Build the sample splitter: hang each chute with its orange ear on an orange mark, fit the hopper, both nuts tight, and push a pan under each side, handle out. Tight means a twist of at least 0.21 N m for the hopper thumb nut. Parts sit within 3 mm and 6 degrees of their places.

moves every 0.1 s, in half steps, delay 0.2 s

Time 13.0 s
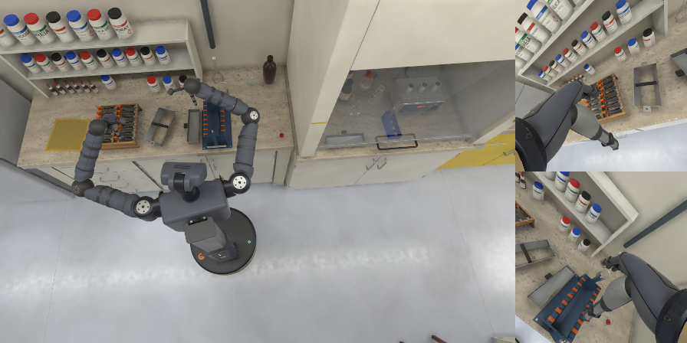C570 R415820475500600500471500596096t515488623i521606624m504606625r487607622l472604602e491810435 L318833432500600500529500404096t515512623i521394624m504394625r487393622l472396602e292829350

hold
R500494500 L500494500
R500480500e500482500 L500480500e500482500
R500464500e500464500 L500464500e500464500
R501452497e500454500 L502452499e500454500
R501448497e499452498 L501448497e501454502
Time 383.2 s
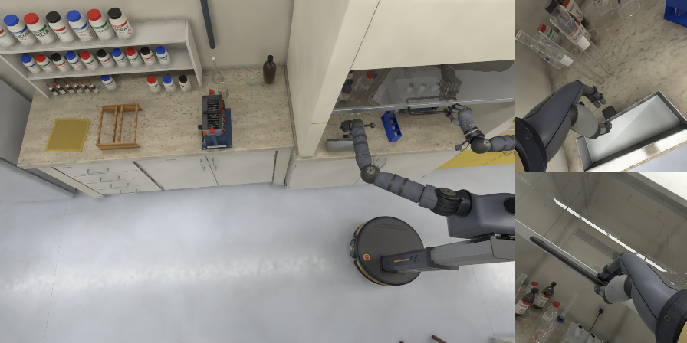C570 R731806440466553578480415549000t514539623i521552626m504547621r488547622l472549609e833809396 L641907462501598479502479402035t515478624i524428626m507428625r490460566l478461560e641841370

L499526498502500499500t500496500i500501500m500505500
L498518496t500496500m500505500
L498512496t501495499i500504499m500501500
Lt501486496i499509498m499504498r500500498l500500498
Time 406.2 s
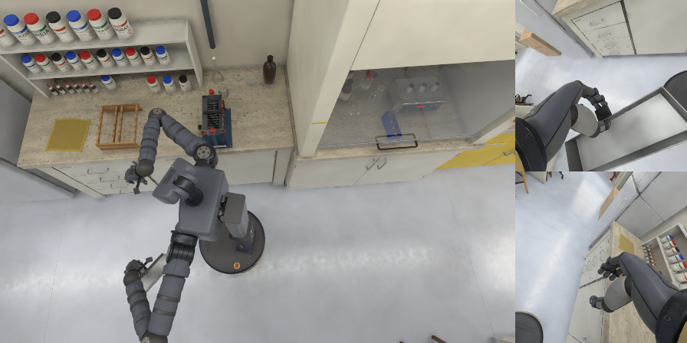C570 R351844361500600500401501517048t514515624i521579626m504578625r488579622l472581609e376814436 L351896260516598487575479437024t515474624i524435626m506435625r490457556l478458551e404811191

hold
hold
hold
B500500496
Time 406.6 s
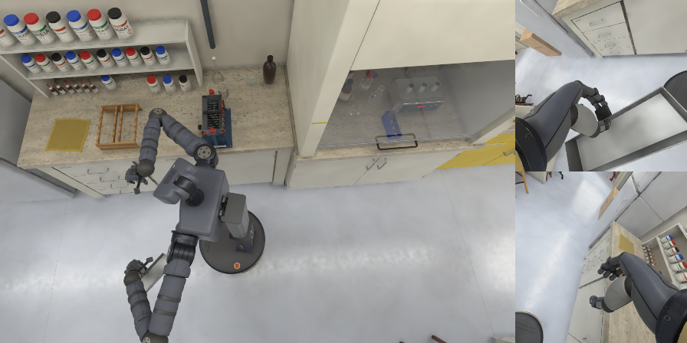C570 R351844361500600500401500517048t514515624i521579626m504578625r488579622l472581609e376814436 L352896260516598487575479437024t515474624i524435626m506435625r490457556l478458551e404811191

B500500489
B500500479
B500500471
R500500504 L500498504 B500500463
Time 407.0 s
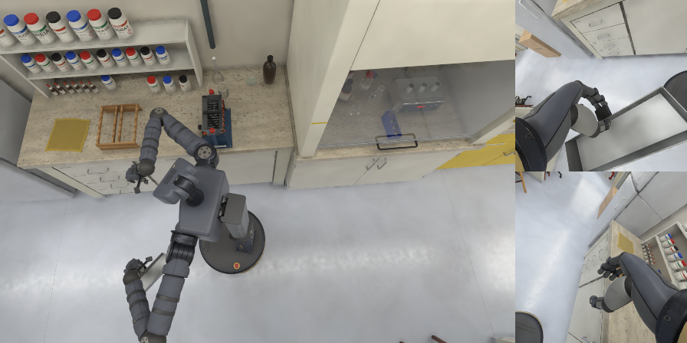C570 R352844363500600500402500519048t514515624i521579626m504578625r488579622l472581609e378814437 L350896261515598486574479436024t515474624i524435626m506435625r490457556l478458551e402811191

Lt504476493i497514496 B500500456
L499498503 B500500449
R503500501 B500500443
B500500438
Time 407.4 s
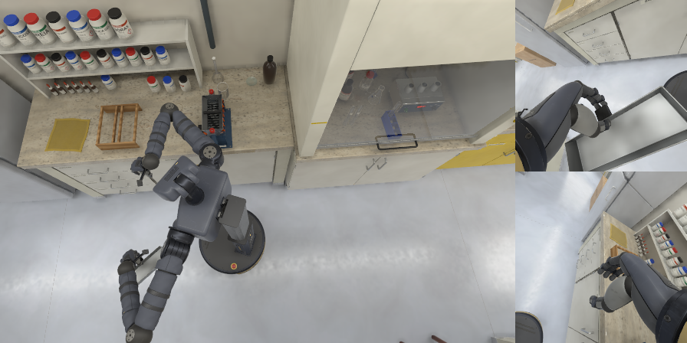C570 R357844374500600500405500530048t514515624i521579626m504578625r488579622l472581609e390814444 L344896273514598485566479428024t515474624i524435626m506435625r490457556l478458551e389811197

B500500432
B500500427
B500500423
B500500420
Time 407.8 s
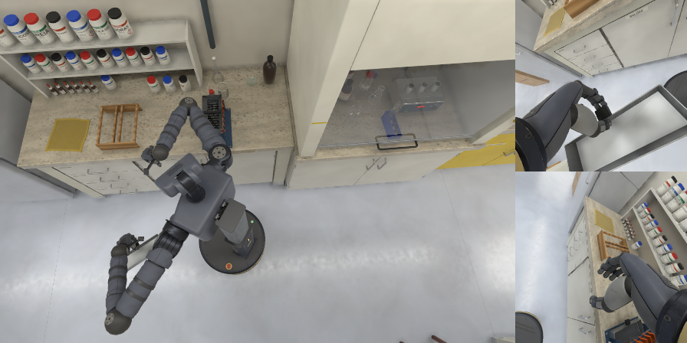C570 R368844390500600500412500547048t514515624i521579626m504578625r488579622l472581609e413814452 L336896294511598482551479416024t516474625i523435626m506435625r490457556l478458551e367811209

R503500501 L503498501t501476492i499514495m500509496 B500500418
B500500416
B500500415
L501498502 B500500415
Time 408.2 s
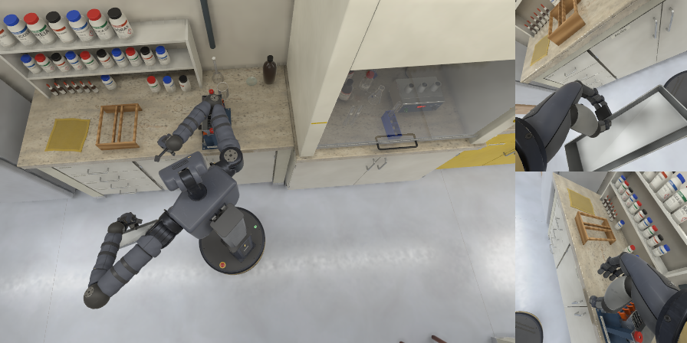C570 R384844405500600500424500565048t514515624i521579626m504578625r488579622l472581609e444814457 L332896318507598480533479408024t516474625i523435626m506435625r490457556l478458551e342811231

B500500416
B500500418
B500500421
L501498497 B500500425
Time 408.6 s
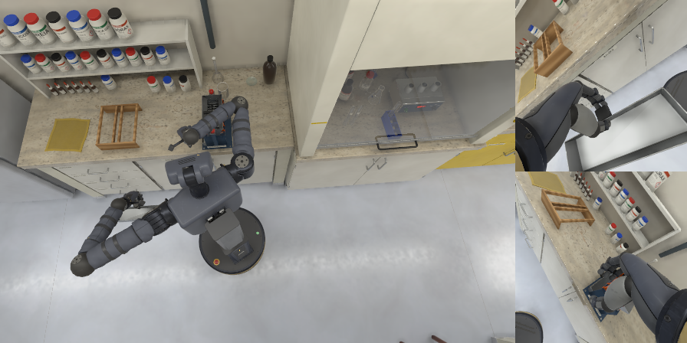C570 R406844418500600500442500582048t514515624i521579626m504578625r488579622l472581609e477814453 L334896347502598479509479403024t514475624i524436625m507435625r490457556l478458551e322812261

B500500429
B500500433
B500500439
B500500445
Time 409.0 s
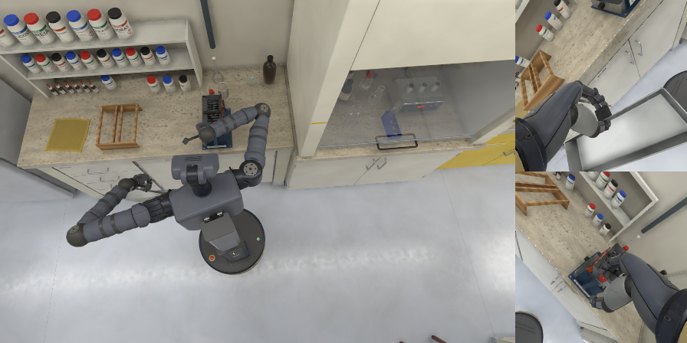C570 R431844425500600500464500593048t514515624i521579626m504578625r488579622l472581609e505814443 L343896374496598480484479403024t514475624i524436625m507435625r490457556l478458551e311811290

B500500452
L499498498 B500500459
R497498499 B500500467
B500500475
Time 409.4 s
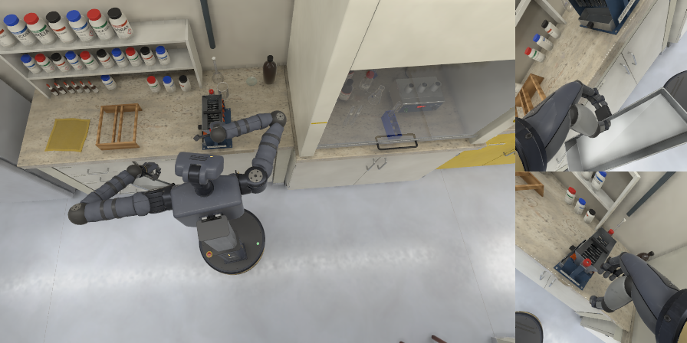C570 R447844427500600500479500598048t514515624i521579626m504578625r488579622l472581609e524814432 L352896390493598480469479407024t514475624i524436625m507435625r490457556l478458551e307811313

Lt504476493i498513496m499510496 B500500483
L498500496 B500500492
hold
R499500498 L499498498
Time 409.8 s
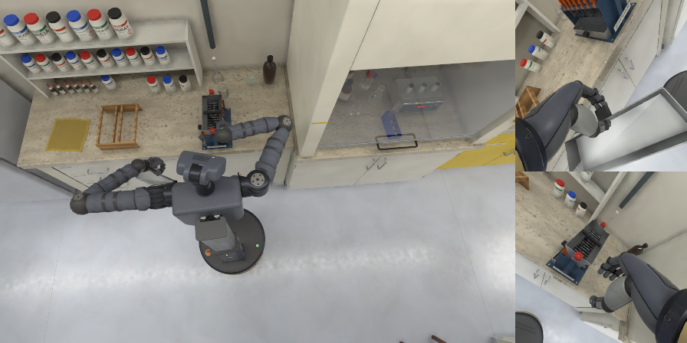C570 R453844426500600500486500599048t514515624i521579626m504578625r488579622l472581609e532814425 L357896396492598481463479409024t515475624i524436625m507435625r490457556l478458551e307811325

hold
hold
hold
B501500500
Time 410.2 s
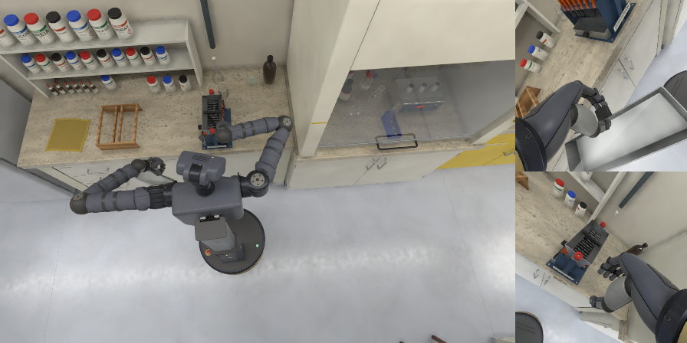C570 R453844426500600500486500599048t514515624i521579626m504578625r488579622l472581609e532814425 L356896396492598481463479410025t515475625i524435625m506435625r490457556l478458551e307811325

B510500498
B524500496
B540500494
B550500492
B556500491
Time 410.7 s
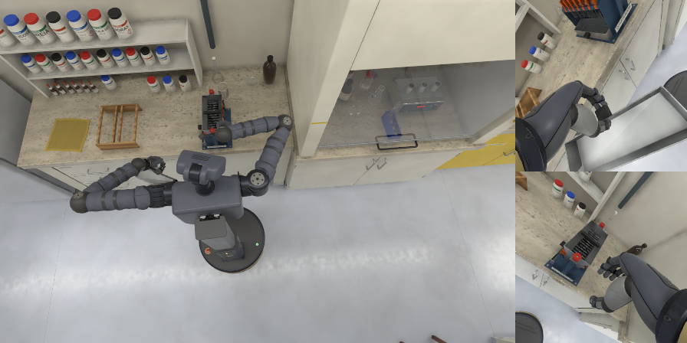C570 R453843427500600500486500599048t514515624i521579626m504578625r488579622l472581609e532814429 L356895397492598482463480410025t515475625i524435625m506435625r490457556l478458551e306811330

B554499491
B547500492
B535500495
Lt502475492 B520500498
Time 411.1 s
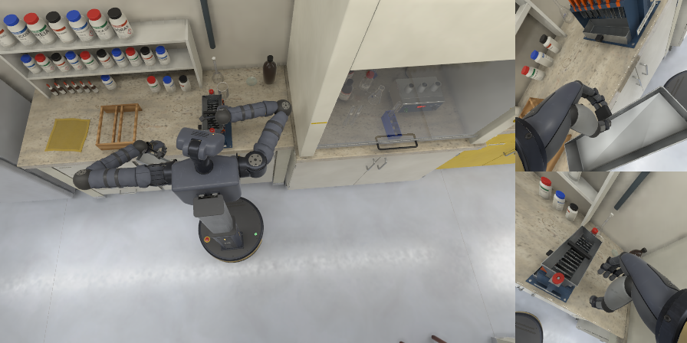C570 R453844454500600499489501599048t514515624i521579626m504578625r488579622l472581609e532814449 L355896426492598481460479411025t515475625i524435625m506435625r490457556l478458551e303811356

hold
hold
hold
hold
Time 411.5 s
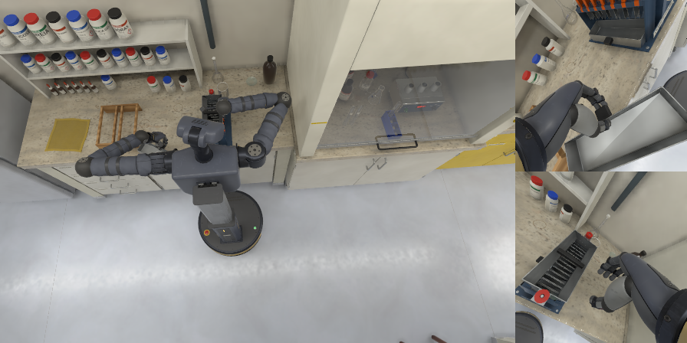C570 R453844464500600499490501599048t514515624i521579626m504578625r488579622l472581609e532814458 L355896437491598481459479411024t515475624i524435625m506435625r490457556l478458551e303811367

hold
hold
hold
hold
